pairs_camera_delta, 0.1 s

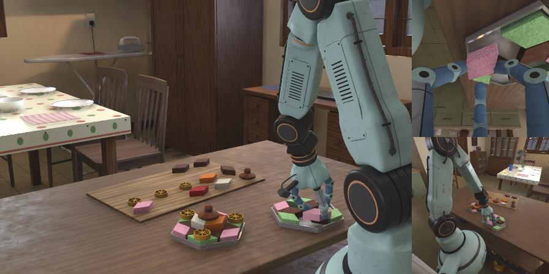R 283 175 1279, 34 82 46, -15 -44 89, 35, tips 0 -28 146, 25 15 146, -17 10 144. Base. Camera 551, -1 -97 -25

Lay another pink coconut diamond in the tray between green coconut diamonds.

position x=-2 y=+0 z=+0 rotation rx=+0.0 ry=-0.1 rz=-0.1 grip=-15 thumb thumb_x=+0 thumb_y=+6 thumb_z=-2 index index_x=-5 index_y=-7 index_z=-2 middle middle_x=+0 middle_y=+0 middle_z=+0 | base forward=+0 left=+0 turn_left=+0.0
